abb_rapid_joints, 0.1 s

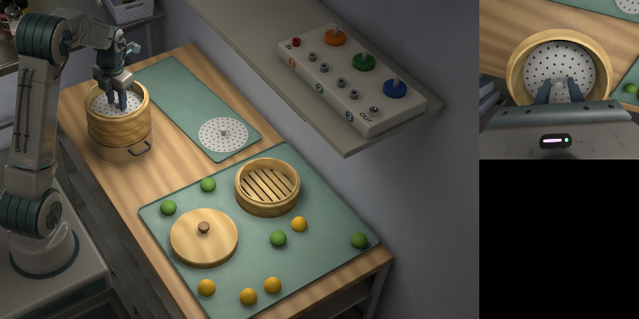R joints -41 26 3 107 -1 47 22, 412 330 161, 0 1 -100, 38 -93 -1, 34. Torso joints 537. Base. Camera -55 -1014 1442, 37 56 -74, 85 -53 2
MoveAbsJ [-40.6,25.5,3.0,107.1,-1.3,47.1,21.8], vmax, fine, tool0;
g_MoveTo 34.2;
Set_torso [536.5];
Set_base [0.0,0.0,0.0];

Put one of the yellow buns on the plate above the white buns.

MoveAbsJ [-39.2,21.0,3.1,107.2,-0.9,51.5,20.3], vmax, fine, tool0;
